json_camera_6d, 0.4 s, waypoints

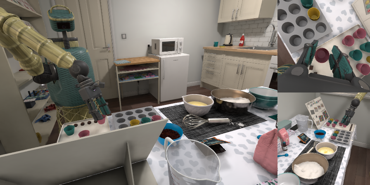R -178 103 685, 41 90 14, -47 34 -81, 46. Base. Camera 424, -5 -93 -37
{"arm": {"position": [-0.178, 0.103, 0.685], "rotation": [0.783, -0.268, -0.562, -0.467, 0.344, -0.814], "gripper": 0.046}, "base": [0.000, 0.000, 0.000]}

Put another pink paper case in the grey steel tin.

{"arm": {"position": [-0.104, 0.094, 0.663], "rotation": [0.783, -0.267, -0.561, -0.467, 0.343, -0.815], "gripper": 0.044}, "base": [0.000, 0.000, 0.000]}
